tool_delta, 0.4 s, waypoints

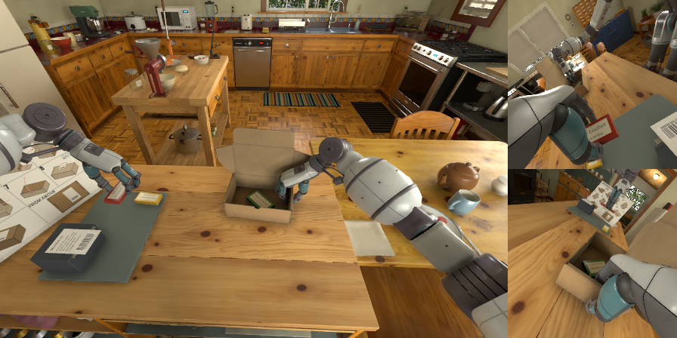R 139 619 531, 0 100 -1, -99 0 11, 3, tips 21 47 152, 29 71 154, 6 70 151. L -430 496 475, 2 100 1, -100 2 3, 45, tips 21 -23 153, 30 -87 154, 6 -90 154. Base. Head 9 41. Camera 647, 0 66 75, 100 0 0

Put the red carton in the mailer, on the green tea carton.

R500500500500500500497t499521492i500484494m501488494 L476351505501499465485t501483497i500513497m500503499 B500500500
